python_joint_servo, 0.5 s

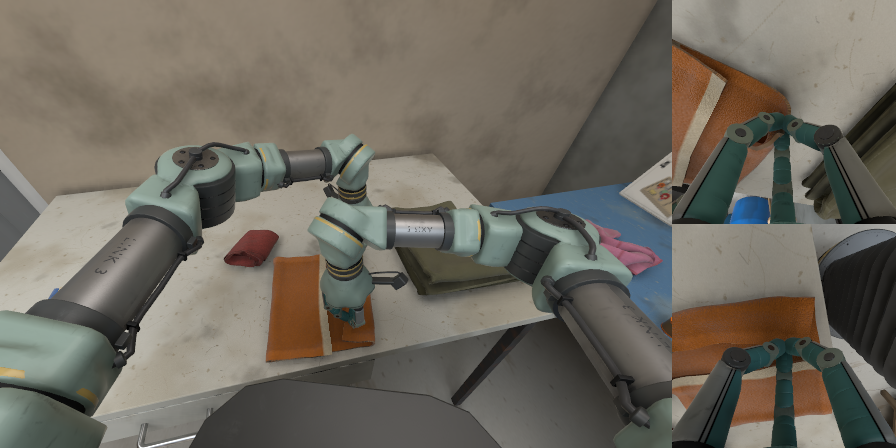R joints 80 9 -89 105 -141 120 84, 408 11 831, 1 -9 -100, -87 48 -5, 0, tips 0 -6 147, 7 4 148, -7 4 147. L joints 90 7 -104 60 -107 89 10, 603 15 831, 1 -7 -100, 96 -28 3, 0, tips 0 5 148, 7 -2 148, -9 -8 149. Torso joints 304. Base. Head 6 42. Camera 110 9 1345, 74 8 -67, 10 -99 0
right.servo_j([1.390, 0.164, -1.551, 1.840, -2.467, 2.102, 1.462])
right.gripper.move(0.000)
right.move_thumb(0.000, -0.006, 0.147)
right.move_index(0.007, 0.004, 0.148)
right.move_middle(-0.007, 0.004, 0.147)
left.servo_j([1.575, 0.114, -1.810, 1.044, -1.871, 1.556, 0.168])
left.gripper.move(0.000)
left.move_thumb(0.000, 0.005, 0.148)
left.move_index(0.007, -0.002, 0.148)
left.move_middle(-0.009, -0.008, 0.149)
torso.move(0.304)
base.move(0.000, 0.000, 0.000)
head.move(0.104, 0.733)

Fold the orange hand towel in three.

right.move_thumb(0.000, -0.002, 0.145)
right.move_index(0.000, 0.001, 0.144)
right.move_middle(-0.001, 0.001, 0.144)
left.gripper.move(0.044)
left.move_thumb(0.000, -0.026, 0.126)
left.move_index(-0.028, 0.016, 0.115)
left.move_middle(0.028, 0.016, 0.115)
